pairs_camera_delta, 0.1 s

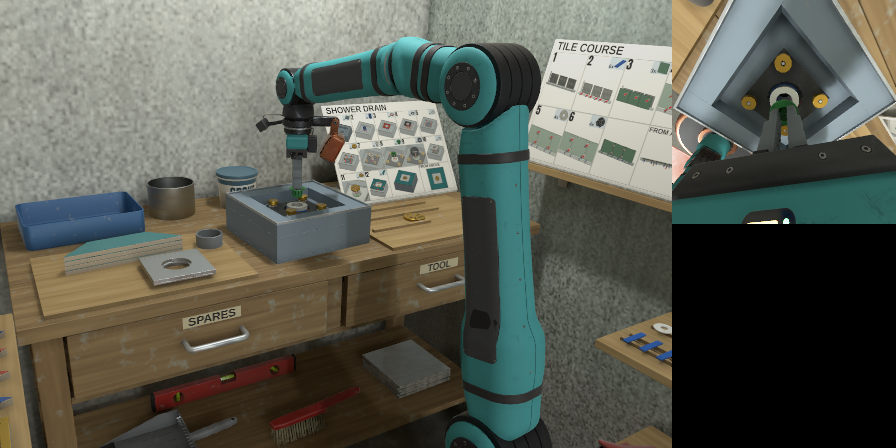R -92 -97 1397, -3 94 34, -2 -34 94, 10. Camera 517, 3 -94 -34

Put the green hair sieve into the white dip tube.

position x=-1 y=+3 z=+1 rotation rx=+0.0 ry=+0.0 rz=+0.0 grip=-10
